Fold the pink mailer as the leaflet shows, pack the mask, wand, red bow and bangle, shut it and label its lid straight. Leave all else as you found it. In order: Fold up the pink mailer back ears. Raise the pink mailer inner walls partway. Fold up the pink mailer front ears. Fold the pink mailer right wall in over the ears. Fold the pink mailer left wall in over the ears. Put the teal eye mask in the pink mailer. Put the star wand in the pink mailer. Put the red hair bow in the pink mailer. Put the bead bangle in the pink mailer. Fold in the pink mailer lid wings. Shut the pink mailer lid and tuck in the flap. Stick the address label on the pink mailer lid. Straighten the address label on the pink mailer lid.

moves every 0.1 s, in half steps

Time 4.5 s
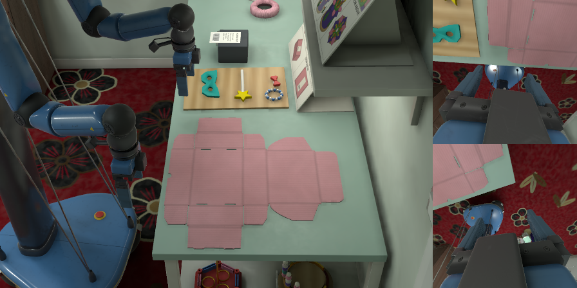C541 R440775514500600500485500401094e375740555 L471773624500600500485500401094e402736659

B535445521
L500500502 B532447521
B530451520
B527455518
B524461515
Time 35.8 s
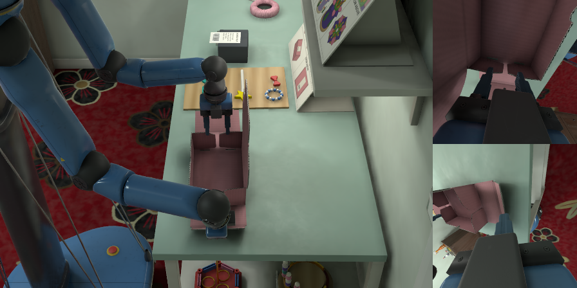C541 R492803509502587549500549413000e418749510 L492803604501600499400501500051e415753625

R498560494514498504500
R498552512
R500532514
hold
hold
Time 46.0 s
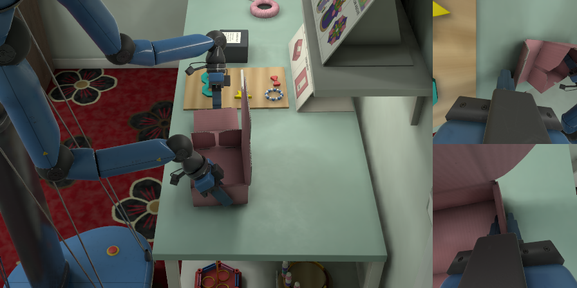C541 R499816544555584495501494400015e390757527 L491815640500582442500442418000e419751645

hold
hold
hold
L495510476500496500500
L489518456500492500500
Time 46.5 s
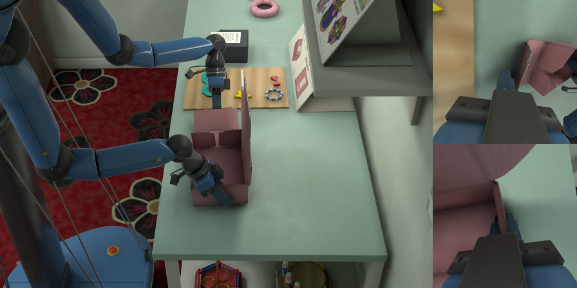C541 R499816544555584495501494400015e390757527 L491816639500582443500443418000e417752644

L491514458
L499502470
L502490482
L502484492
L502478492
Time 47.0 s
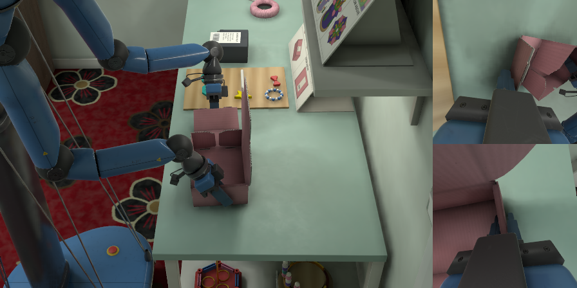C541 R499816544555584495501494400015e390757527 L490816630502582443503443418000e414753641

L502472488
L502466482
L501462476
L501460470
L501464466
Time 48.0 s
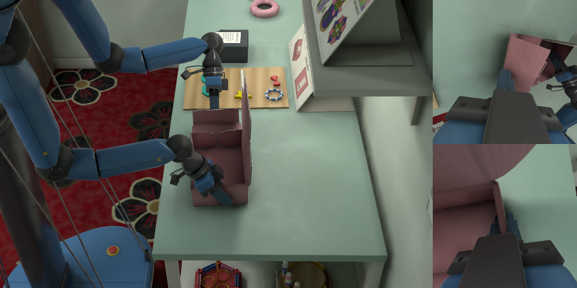C541 R499816544555584495501494400015e390757527 L490804622502582443503443418000e411754638

L502500498
hold
hold
hold
hold
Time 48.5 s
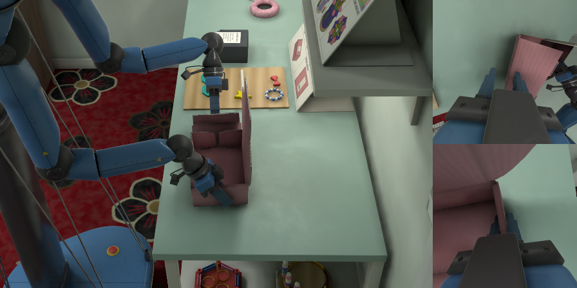C541 R499816544555584495501494400015e390757527 L490804622502582443503443418040e411754638

L500502496
L502498484
L501496470
L503496462
L501498460
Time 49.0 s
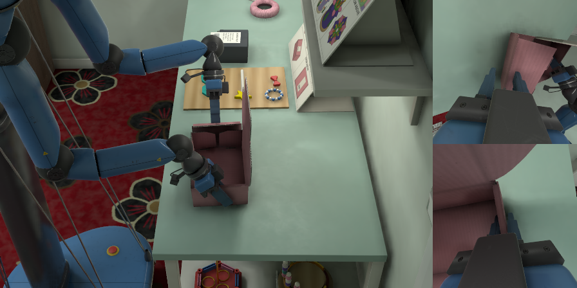C541 R499816544554584495500494400015e390757527 L490803616502582443503443418040e410754637

L501502460
L503506458500498498500
L513504460506492490500
L525504463516486480500
L529502467525482471500
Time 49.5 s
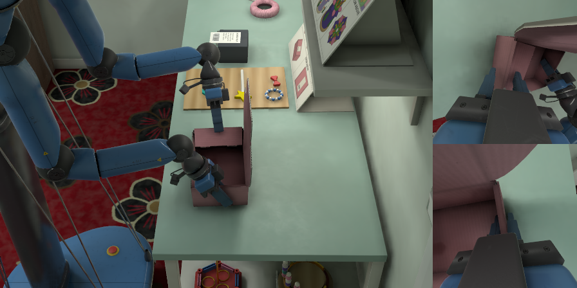C541 R499816544554584495500494400015e391757527 L494803605515585450503449414040e406756634

L527500471535482467500
L522502481543484463500
L516508494547486463500
L512518500549490465500
L510528502547494469500
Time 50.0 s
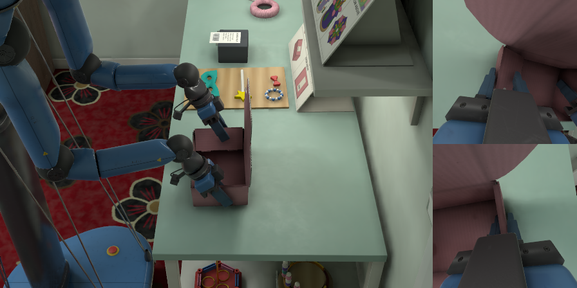C541 R499816544554584495500494400014e391757527 L498804602546588486503483401040e394757631

L506536506540498479500
L502542512530500487500
L502542516522500495500
L500538516516500500500
L498526512
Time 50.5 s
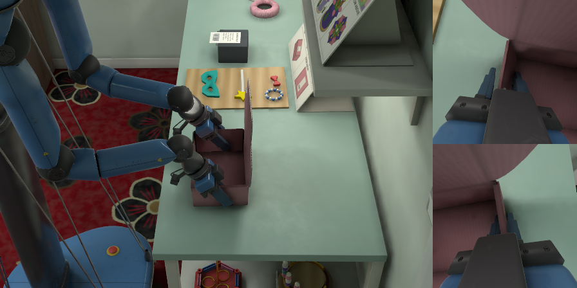C541 R499816544554584495500495400014e391757527 L499814604556582509503509400041e393757630

hold
hold
hold
L498506508504498502460
L498506508506498502500
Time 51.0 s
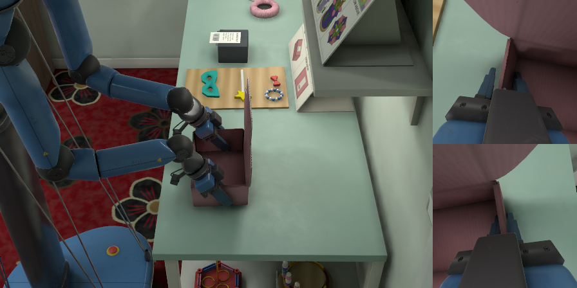C541 R499816544554584495500495400014e391757527 L499814604556582511504511401040e393758630

L500508508504500502500
L500508510
hold
L500510504
hold
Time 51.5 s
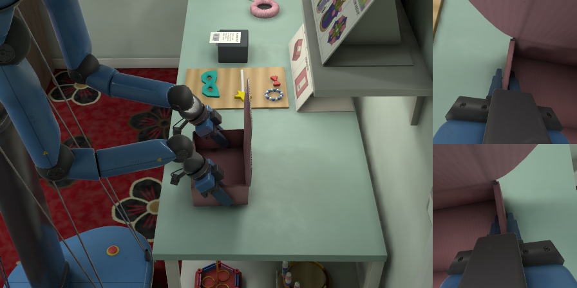C541 R499816544554584496500495400014e391757527 L499815606556583508501508400015e392758630

hold
hold
hold
L500512502510496500508
L500514502
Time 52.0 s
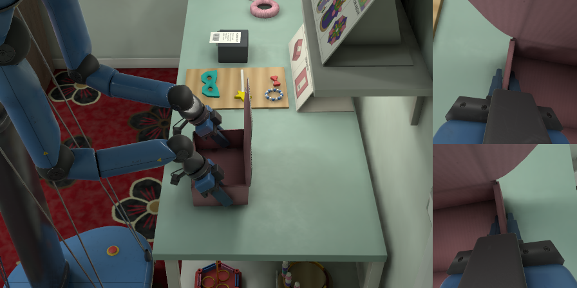C541 R499816544554584496500495400014e391757527 L499815605556583507501508400015e392758630

L500520502
L500524502
L500530502504496500508
L500536502
L500538502
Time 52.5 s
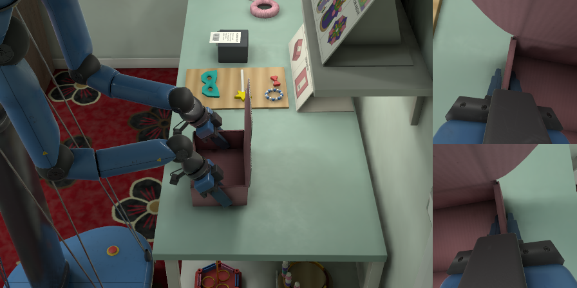C541 R499816544553584495499495400014e391757527 L499816605555583510502510401018e394757630

L500538502504496498508
hold
hold
hold
hold
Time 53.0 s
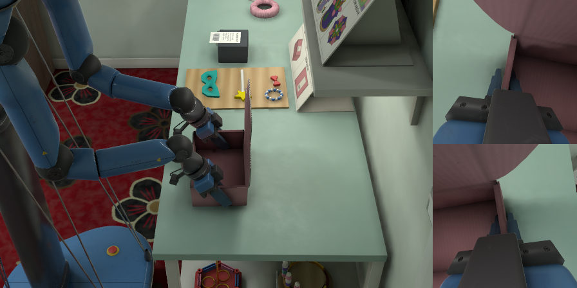C541 R498816544554584495499495400014e391757527 L498817605553584510502510401018e394757629

hold
R510500500494498494520 L508520502502500492516
R512498500 L512510498498502492500
R514498500494500494500 L516500498496502492500
R510494502 L514490498496504492500
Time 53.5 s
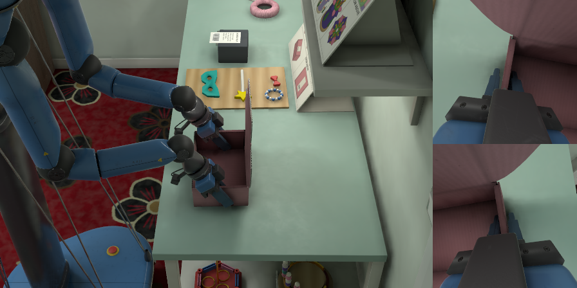C541 R500816544554584495499495400025e391758527 L500816605553584506500507400031e394758630

R490476502 L492470496
R472452503498500498500 L470444497500502498500
R466426501500500508500 L464420499500500510500
R468414497500500520500 L472406503499502524500
R480414482499494530500 L482408518503516532500
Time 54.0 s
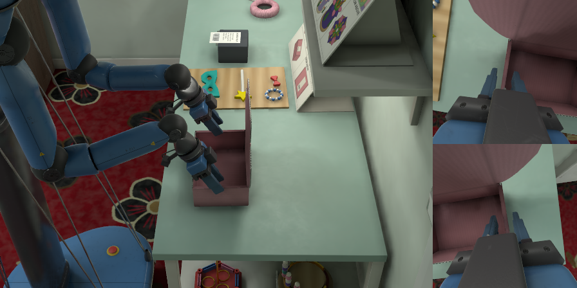C541 R492798544547588495500494400034e388758526 L493797605545589504496506400034e392758631

R489422460497486534500 L493416538507532532500
R486440432495472524500 L493434552509546524500
R476458411494460512500 L489450560510558512500
R466466401492456506500 L483456562510562506500
R464466397492454504500 L479456562510562506500
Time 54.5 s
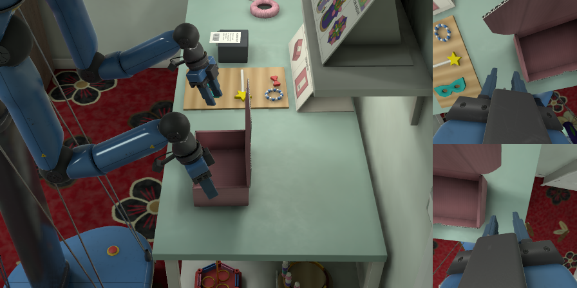C541 R486785523533594501533490406034e392757525 L490781620531595495448512415034e398757631

R468468397492454504500 L481456562512560506500
R472472399492454504500 L487462558510556504500
R474472397492454504500 L493468550508550502500
R474472399492456504500 L495476540508538502500
R472472405490458500500 L495486522504520502500
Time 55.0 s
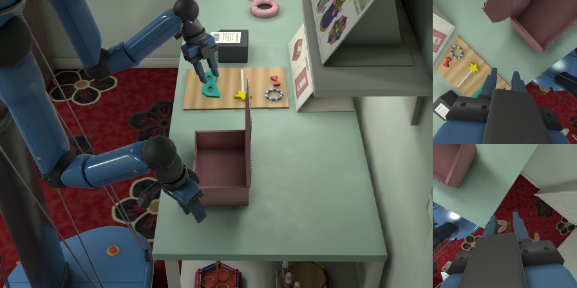C541 R478777495528596508569485429034e395757520 L487772634525596490416516447034e403756634

R472472413490462498500 L496494506
R476476427490470496500 L498498502502502500500
R483482442490478494500
R491492468494488496500
hold
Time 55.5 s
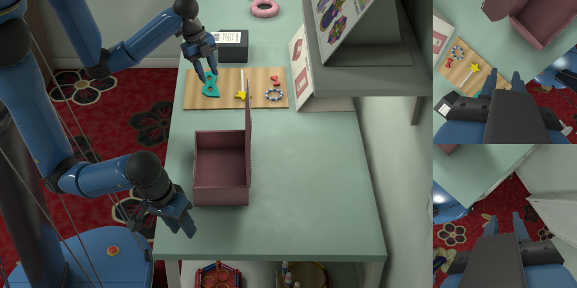C541 R473772480530595507582478447034e398756515 L487772634525596490415517449034e404756634

hold
hold
hold
hold
R498498498
R498498498
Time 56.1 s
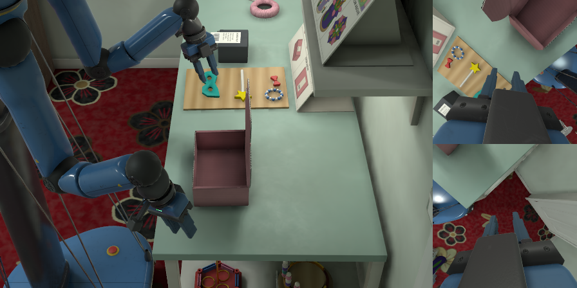C541 R473772480530595507582478447034e398756515 L487772634525596490416516449034e404756634

hold
hold
B501504500
B503514501
B506527502
B510540502
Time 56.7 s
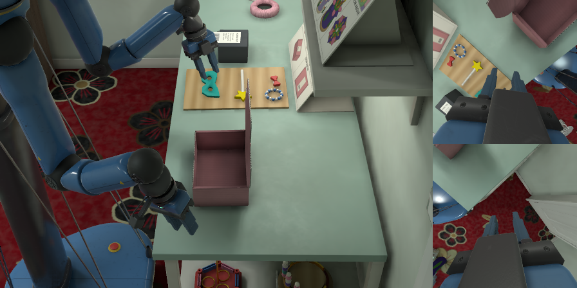C541 R474772485530595508582478447034e400756521 L488771639525596491416517449034e405756640

B512550503
R502496512 B513555503
B513555503
R498500498 B513552503
B511544503
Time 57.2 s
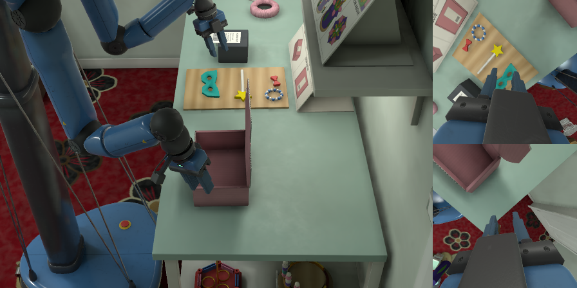C541 R484772517530595507583478448034e408756550 L495772672525596490416516448034e412756670

B508533502
B505520501
hold
hold
hold
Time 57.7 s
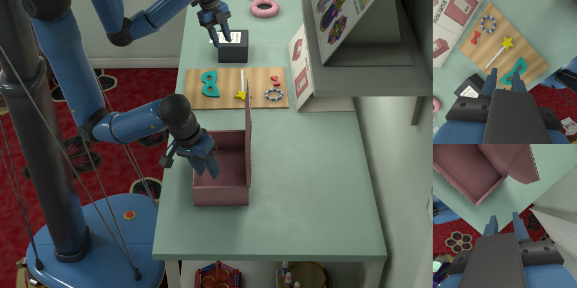C541 R487772528530595507583478448034e411756560 L498772682525596490416516447034e415756679

hold
hold
L500502506
hold
hold
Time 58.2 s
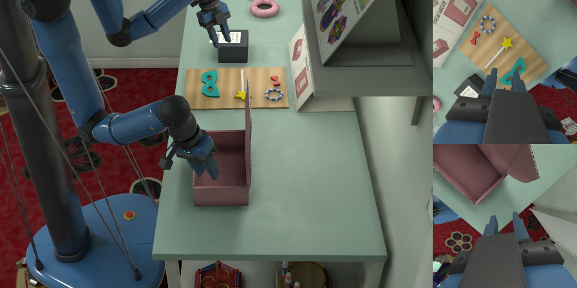C541 R487772527530595507583478448034e411756560 L498772681525596490416516447034e414756679

hold
hold
R500506500e500506500 L500506500e500506500
R500520502e500522500 L500522502e500522500
R500536502e500536500 L500538502e500536500
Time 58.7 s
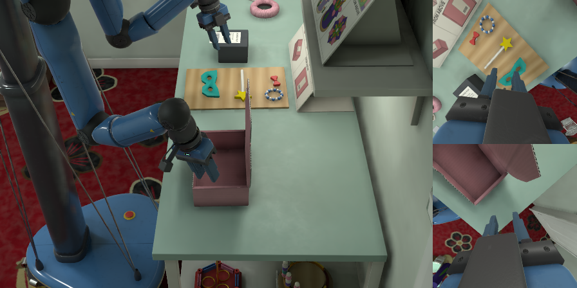C541 R487774526530595508583478448034e411758560 L497774681525596490416517448034e414758679

R500544500e498542500 L500544500e500542500
R500540500e500542500 L500540500e500542500
R500530500e502534498 L500528500e502534500
Re502516498 Le502516500
L500502500
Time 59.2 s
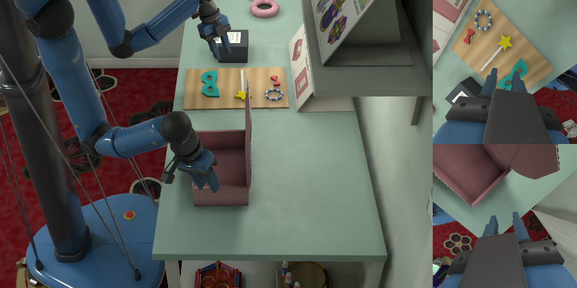C541 R487783526530595508583478448034e411767560 L498783681525596490416516448034e415767679

hold
hold
hold
L490510504504510502532
L478522512508522504500
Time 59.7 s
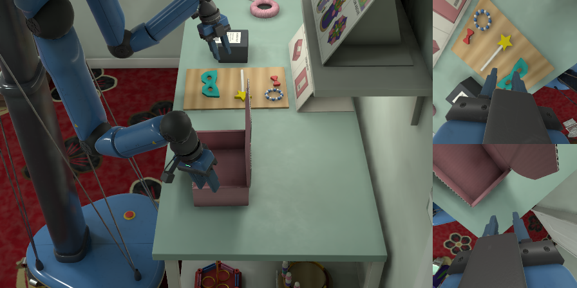C541 R487783526530595508583478448034e411767560 L497784681524597491415517450034e414767679

L470532518512532508500
R498500500 L466538520514536510500
L466540520514536512500
L466542520514536512500
L470548518512532516500
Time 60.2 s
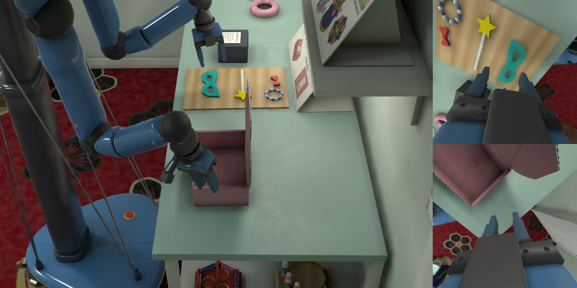C541 R487783526530595508583478448034e411767560 L488795686513599497402512483066e408768679

L478552514510526518500
L488552508506514516500
L496546504500504512500
L500526500
L500506500500500502500
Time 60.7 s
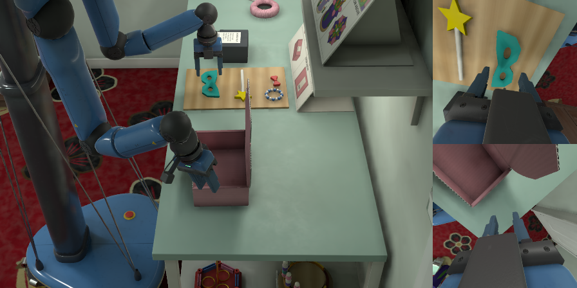C541 R487783526530595508583478448034e411767560 L485807689500600500400500495066e408768679

hold
hold
hold
L500500500
L500508498
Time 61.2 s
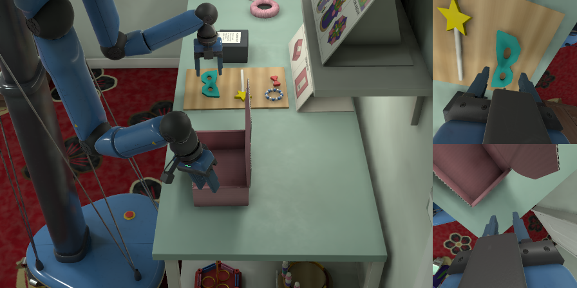C541 R487783526530595508583478448034e411767560 L485807689500600500400500496066e408768679

L500524498
L500534498
L500534498
L500532498
L498530498
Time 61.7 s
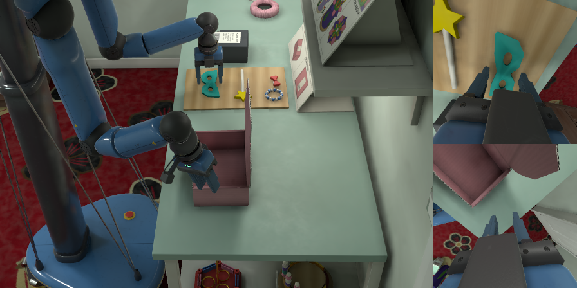C541 R487783526530595508583478448034e411767560 L485816688500600500400500495066e407768679

L498522498
L500510498
hold
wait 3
L500500500500500500460
L500500500500500500460
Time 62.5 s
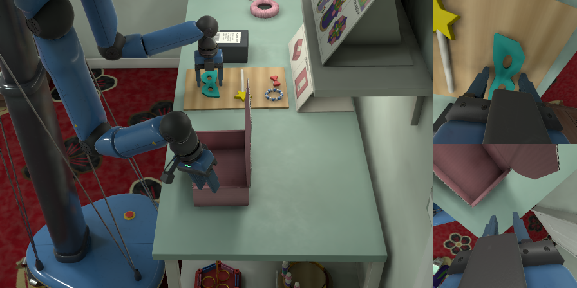C541 R487783526530595508583478448034e411767560 L485818688500600500400500495066e406768679

L500498500500500500460
L500498500500500500460
L500500500500500500460
L500500500500500500490
L500500500500500500490
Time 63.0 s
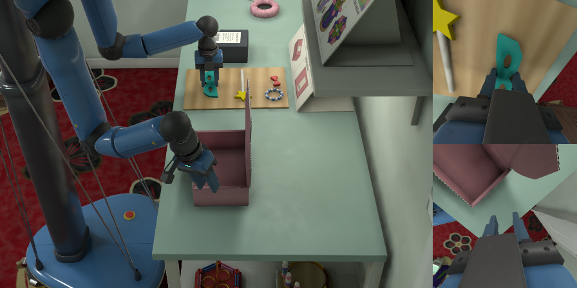C541 R487783526530595508583478448034e411767560 L485818688500600500400500495035e406768679

L498500500500500500490
L498500500500500500490
L500498500500500500490
L500498500500500500490
L500500500500500500490
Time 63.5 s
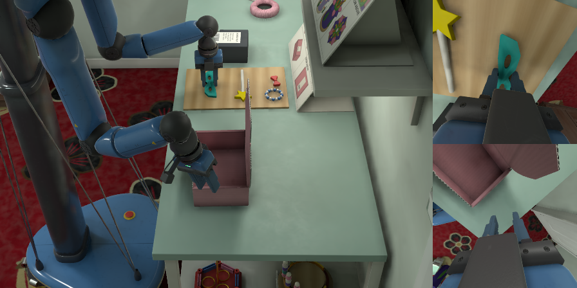C541 R487783526530595508583478448034e411767560 L485818688500600500400500495030e406768679

L500500500500500500490
L500500500500500500490
L500500500500500500490
hold
L500482502
L500452500
L500430490500500496500
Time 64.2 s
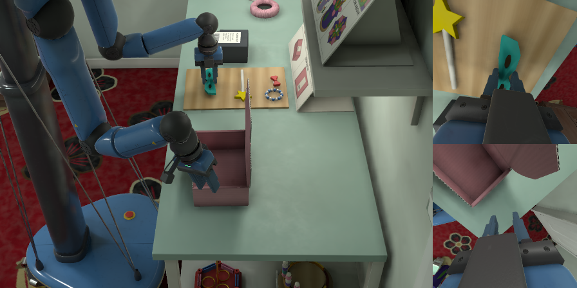C541 R487783526530595508583478448034e411767560 L485813688500600500400500495028e407768679

L500418472500500492500
L500430444500502490500
L502458416500502492500
L501480398498502494500
L503488392496504496500
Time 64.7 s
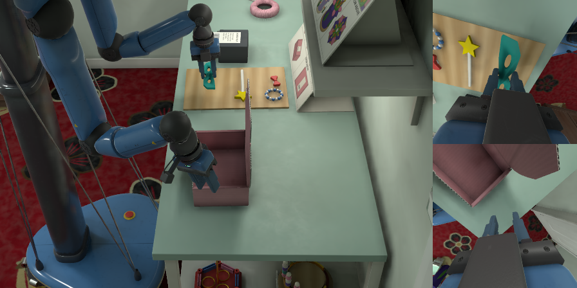C541 R486783526530595508583478448034e411767560 L485798670508600500400508497028e406768677

L503492394494504496500
L503492394
L503490394496502500500
L503490392496502500500
L503492392496502500500
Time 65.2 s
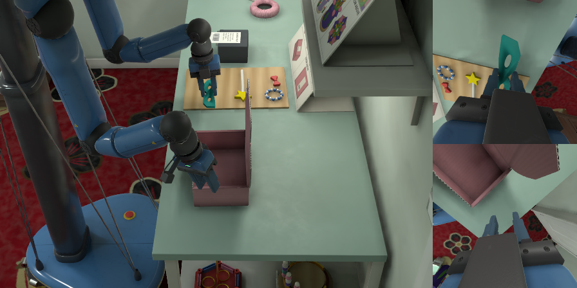C541 R487783526530595508583478448034e411767560 L486796644509600497400509499028e412767671

L503494392496502502500
L503496392498502506500
L503498392500500506500
L503500392502500508500
L503500392504500510500
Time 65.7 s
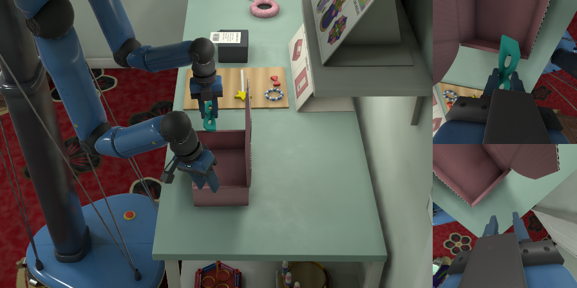C541 R487783526530595507583478448034e411767560 L486795612504600497400504500028e423763658

L503498392504502508500
L503498392502502504500
L503502394500500502500
L503510396
L504532412
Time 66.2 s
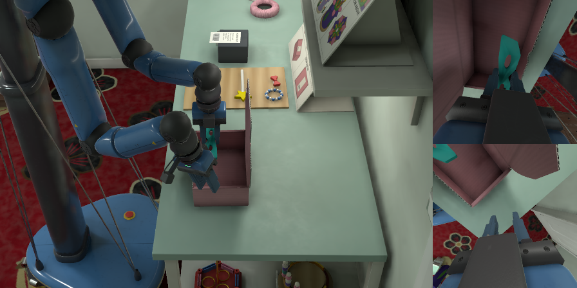C541 R487783526530595508583478448034e411767560 L487795585500600500400500500028e433752639

L502566444
L500584472
L500582490
L500568500
L500550502
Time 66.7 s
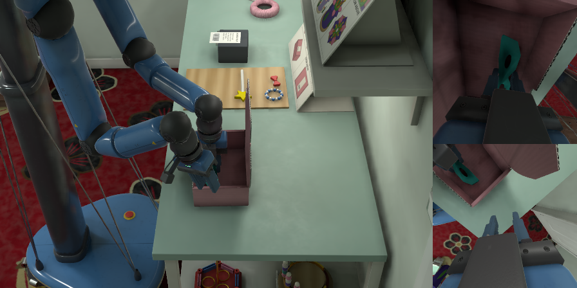C541 R487783526530595508583478448034e411767560 L487813574500600500400500500028e435749634

L500532502
hold
L500502500
hold
hold
L500500500500500500528
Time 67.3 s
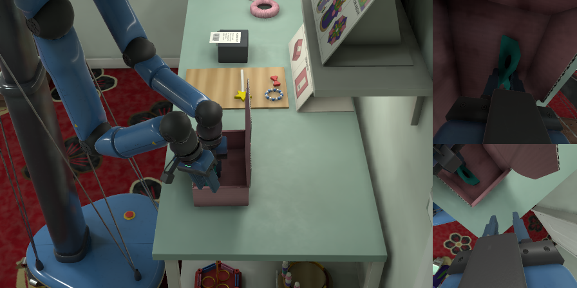C541 R487783526530595508583478448034e411767560 L487819574500600500400500500028e435748634

hold
hold
hold
hold
hold
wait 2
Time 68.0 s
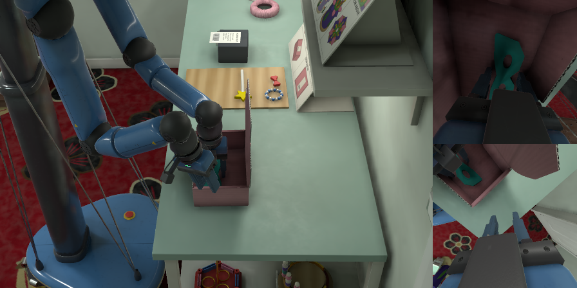C541 R487783526530595508583478448034e411767560 L487819574500600500400500500056e435748634

L500484500
L500460500
L500434502
L498412502
L502410522
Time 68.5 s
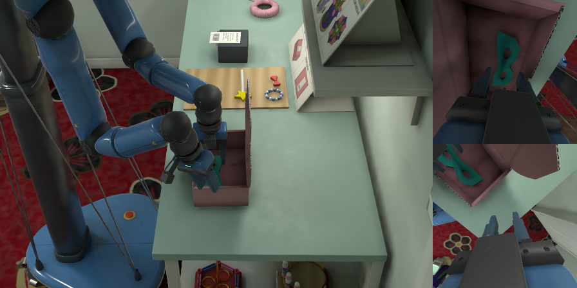C541 R487783526530595508583478448034e411767560 L487803575501600499400501500056e434749635

L506424556
L510452586
L513482606
L515500616
L515504618500500500500
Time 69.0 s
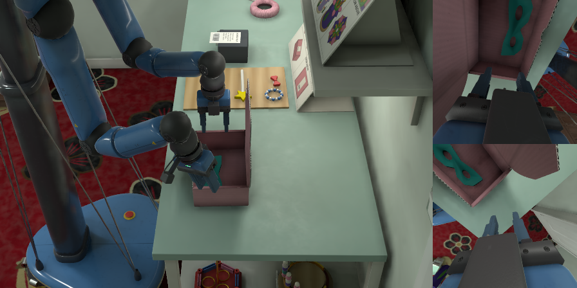C541 R487783526530595508583478448034e411767560 L490794597500600499400500500056e432757648

L515504616500500496500
L515506616498500494500
L517506616498500494500
L519506616
L525508614502500498500
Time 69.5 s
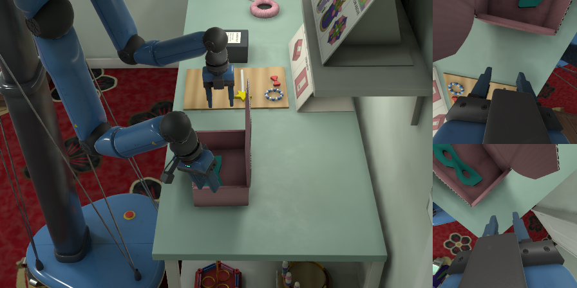C541 R486783526530595508583478448034e411767560 L495795629504600497400504501056e425764664

L533510612504500500500
L539510610504500504500
L541510610504500506500
L541510608504500506500
L541510608
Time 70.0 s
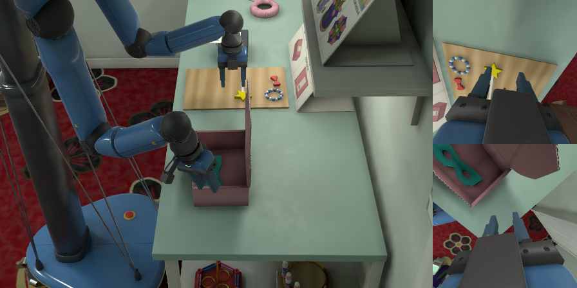C541 R487783526530595508583478448034e411767560 L506798662500600499400500501056e429763672

L539512606502500502500
L536514598
L528524574
L516540544
L508538520
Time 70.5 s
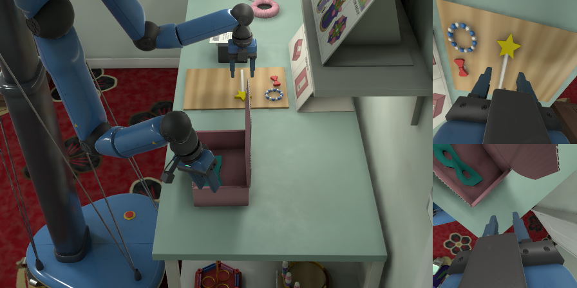C541 R487783527530595508583478448034e411767560 L514806682500600499400500501056e435760679

L502518506
hold
hold
hold
L500516498
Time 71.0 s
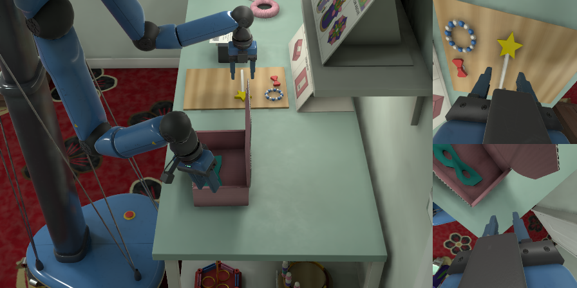C541 R487783526530595508583478448034e411767560 L514807682500600500400500501056e435761679

L500530496
L500536496
L500534496
L498532498
L500526498
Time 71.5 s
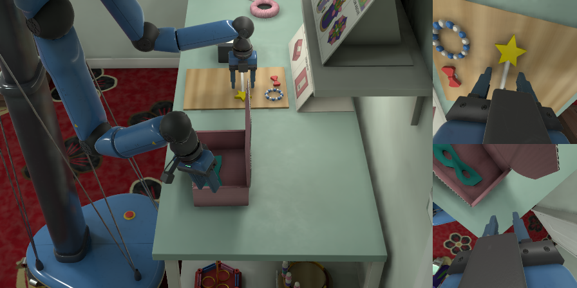C541 R487783526530595508583478448034e411767560 L514817681500600500400500501056e434761679

L500516498
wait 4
L500498500500500500460
L500500500500500500460
L500500500500500500460
hold
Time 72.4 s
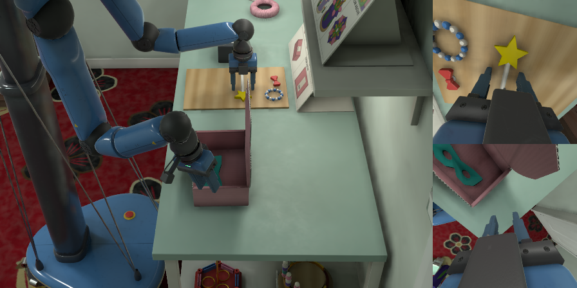C541 R487783526530595508583478448034e411767560 L514818681500600500400500501056e434761679

hold
L500498500500500500460
L500498500500500500470
hold
L498500500
